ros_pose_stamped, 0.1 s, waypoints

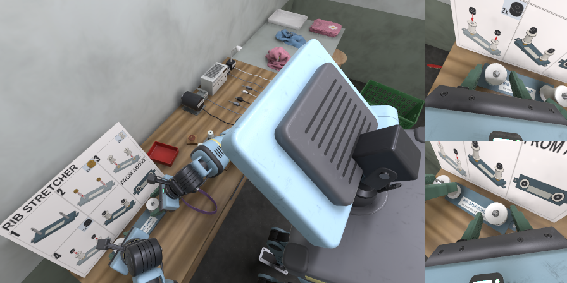R 595 85 69, 56 35 -76, 54 -84 1, 60. L 620 244 73, 66 -1 -75, -2 -100 0, 60. Base. Camera 293 268 827, 23 -55 -80, -92 -39 0
right_pose: {position: {x: 0.5953, y: 0.0849, z: 0.0690}, orientation: {x: -0.899, y: -0.263, z: -0.337, w: 0.094}}
right_gripper: {position: 0.0603}
left_pose: {position: {x: 0.6200, y: 0.2441, z: 0.0731}, orientation: {x: 0.937, y: -0.008, z: 0.351, w: 0.002}}
left_gripper: {position: 0.0602}
base: {forward: 0.0000, left: 0.0000, turn_left: 0.000}

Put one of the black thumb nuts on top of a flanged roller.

right_pose: {position: {x: 0.5735, y: 0.0535, z: 0.0986}, orientation: {x: -0.900, y: -0.261, z: -0.335, w: 0.095}}
left_pose: {position: {x: 0.5991, y: 0.2270, z: 0.1022}, orientation: {x: 0.936, y: -0.011, z: 0.352, w: 0.003}}
base: {forward: -0.0002, left: -0.0002, turn_left: 0.000}
